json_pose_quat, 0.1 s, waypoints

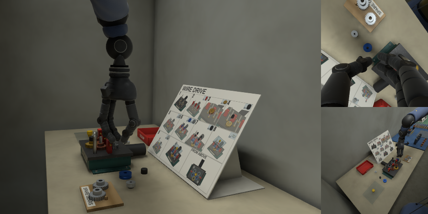R 579 -272 120, 1 0 -100, -62 78 0, 10, tips 0 -17 176, 15 16 178, -15 16 178. Camera 340 -1029 323, 44 89 -14, 90 -44 3
{"arm": {"position": [0.579, -0.272, 0.120], "rotation": [0.003, -0.328, 0.945, -0.001], "gripper": 0.010, "thumb": [0.000, -0.017, 0.176], "index": [0.015, 0.016, 0.178], "middle": [-0.015, 0.016, 0.178]}}

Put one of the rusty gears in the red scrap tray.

{"arm": {"position": [0.565, -0.227, 0.151], "rotation": [0.000, -0.324, 0.946, 0.000], "gripper": 0.005, "thumb": [0.000, -0.013, 0.175], "index": [0.015, 0.014, 0.178], "middle": [-0.015, 0.014, 0.178]}}
